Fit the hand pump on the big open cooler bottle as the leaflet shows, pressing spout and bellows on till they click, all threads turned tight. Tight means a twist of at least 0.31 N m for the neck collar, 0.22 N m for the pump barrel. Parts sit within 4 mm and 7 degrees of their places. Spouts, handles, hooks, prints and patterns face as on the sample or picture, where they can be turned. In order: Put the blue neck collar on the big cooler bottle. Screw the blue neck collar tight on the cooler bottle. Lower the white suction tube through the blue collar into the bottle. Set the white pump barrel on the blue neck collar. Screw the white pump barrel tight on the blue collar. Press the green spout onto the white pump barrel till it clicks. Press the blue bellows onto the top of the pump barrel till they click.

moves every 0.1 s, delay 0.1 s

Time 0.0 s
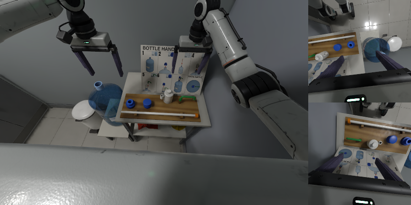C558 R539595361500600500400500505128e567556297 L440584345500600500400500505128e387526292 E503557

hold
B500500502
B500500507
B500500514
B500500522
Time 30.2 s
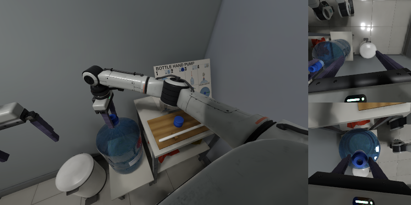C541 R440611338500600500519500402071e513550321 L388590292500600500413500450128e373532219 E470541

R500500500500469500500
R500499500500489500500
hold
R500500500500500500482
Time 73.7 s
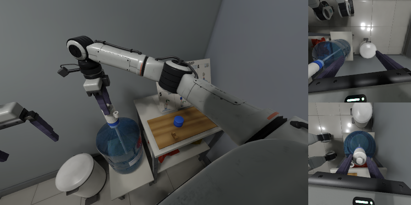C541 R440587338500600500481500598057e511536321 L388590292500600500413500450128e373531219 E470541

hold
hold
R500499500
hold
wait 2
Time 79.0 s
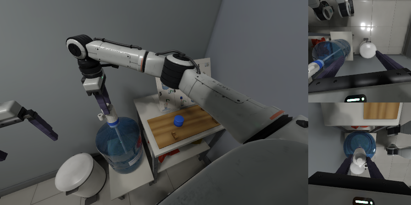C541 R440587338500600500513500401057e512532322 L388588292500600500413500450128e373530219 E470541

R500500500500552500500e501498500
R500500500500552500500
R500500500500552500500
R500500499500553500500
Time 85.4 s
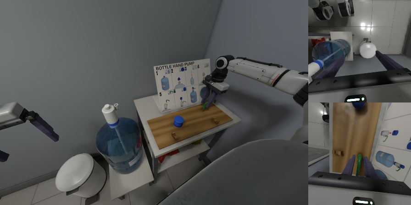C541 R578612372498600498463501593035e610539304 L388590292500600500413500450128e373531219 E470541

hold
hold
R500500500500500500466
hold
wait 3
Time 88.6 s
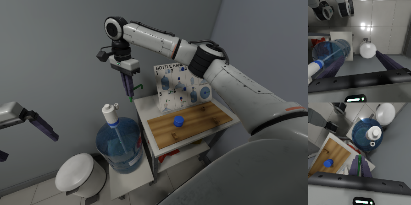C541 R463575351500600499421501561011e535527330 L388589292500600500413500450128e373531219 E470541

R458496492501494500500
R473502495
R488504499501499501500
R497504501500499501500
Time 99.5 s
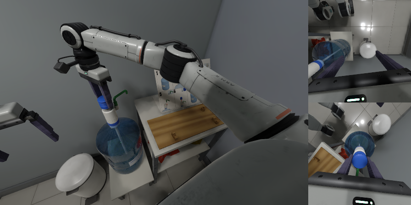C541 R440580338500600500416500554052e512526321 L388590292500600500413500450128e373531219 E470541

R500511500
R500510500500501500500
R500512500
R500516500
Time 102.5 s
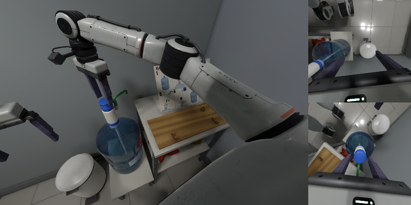C541 R441571338500600500417500555069e512521320 L388590292500600500413500450128e373531219 E470541

R542487493e545487517
R545495492e549489515
R544499492e547491511
R541499492e542496508
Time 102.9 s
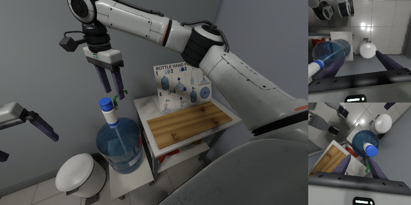C541 R457564335499600501417499555069e530516326 L388590292500600500413500450128e373531219 E470541

R532500493e531500505
R521500496
R511501498
hold
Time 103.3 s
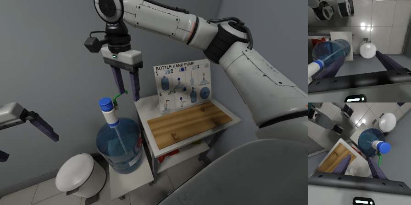C541 R471564333499600501417499555069e544515329 L388590292500600500413500450128e373531219 E470541

hold
hold
R500500500
hold
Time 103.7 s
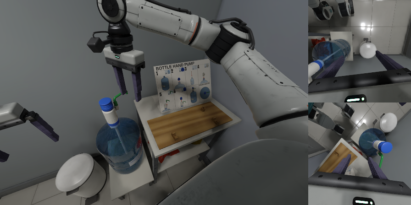C541 R472564333500600500417500555069e545515329 L388590292500600500413500450128e373531219 E470541

hold
hold
hold
hold
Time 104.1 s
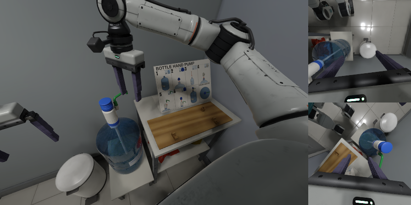C541 R472564333500600500417500555069e545515329 L388590292500600500413500450128e373531219 E470541

hold
hold
hold
hold
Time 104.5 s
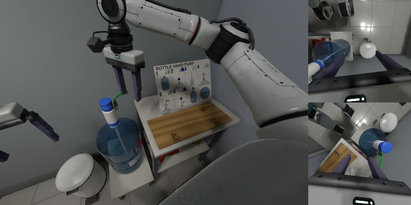C541 R472564333500600500417500555069e545515329 L388590292500600500413500450128e373531219 E470541

done
